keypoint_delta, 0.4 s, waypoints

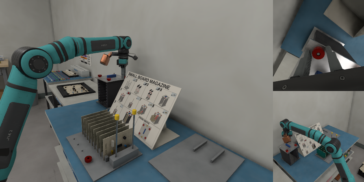R -81 249 1059, 0 100 0, -8 0 -100, 34. Base. Camera 463, 1 32 95, 100 -4 0

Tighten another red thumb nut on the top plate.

R500500500487500478514500522
